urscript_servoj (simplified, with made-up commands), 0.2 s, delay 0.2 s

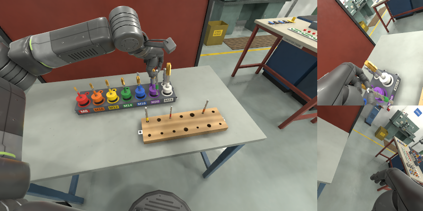R joints -39 87 91 102 92 -102 10, 328 -508 354, 0 0 -100, 100 0 0, 96, tips 15 -12 123, 21 106 124, 4 106 125, -13 107 122, -28 104 102. L joints 101 41 -82 109 68 -77 56, 509 103 230, 5 -2 -100, -97 26 -6, 1, tips 18 -34 106, 19 -56 108, 7 -45 62, -10 -42 56, -22 -42 51. Torso joints 291. Base. Head 11 46. Camera 91 13 529, 65 13 -75, 18 -98 -1
right: servoj([-0.6872, 1.5181, 1.5826, 1.7870, 1.6058, -1.7730, 0.1682])
right: rq_move(0)
right: set_thumb([0.015, -0.012, 0.123])
right: set_index([0.021, 0.106, 0.124])
right: set_middle([0.004, 0.106, 0.125])
right: set_ring([-0.013, 0.107, 0.122])
right: set_little([-0.028, 0.104, 0.102])
left: servoj([1.7604, 0.7083, -1.4366, 1.9049, 1.1805, -1.3387, 0.9787])
left: rq_move(252)
left: set_thumb([0.018, -0.034, 0.106])
left: set_index([0.019, -0.056, 0.108])
left: set_middle([0.007, -0.045, 0.062])
left: set_ring([-0.010, -0.042, 0.056])
left: set_little([-0.022, -0.042, 0.051])
set_torso([0.291])
set_base([0.000, 0.000, 0.0000])
set_head([0.1835, 0.8064])

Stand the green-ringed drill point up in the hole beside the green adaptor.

right: servoj([-0.6873, 1.5179, 1.5826, 1.7846, 1.6052, -1.7729, 0.1653])
left: servoj([1.7445, 0.9333, -1.4562, 1.8885, 1.1885, -1.2896, 0.8785])
left: rq_move(254)
left: set_thumb([0.019, -0.044, 0.102])
left: set_index([0.021, -0.046, 0.102])
left: set_ring([-0.011, -0.043, 0.056])
left: set_little([-0.021, -0.041, 0.051])
